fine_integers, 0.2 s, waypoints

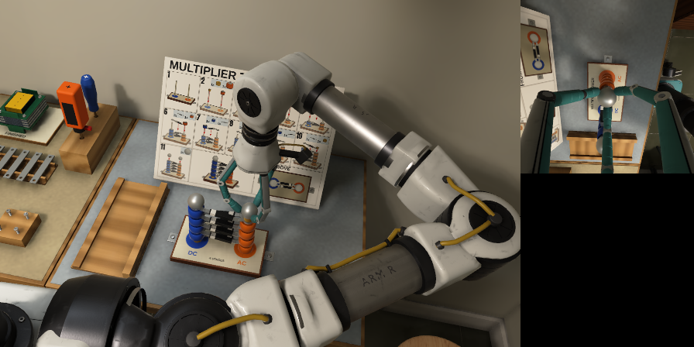R 416 -240 157, 0 1 -100, -86 51 1, 28, tips 0 -20 199, 17 9 199, -18 11 199. Base. Camera -137 -253 870, 68 0 -74, 10 -99 9
41621,-23984,15696,15539,-27303,-91,2770,0,-2019,19852,1712,911,19889,-1822,1078,19873,0,0,0

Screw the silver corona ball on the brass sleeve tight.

41616,-23949,15671,11207,-29352,-110,1240,0,-590,19452,-81,32,19204,-111,-202,19177,4,-2,1
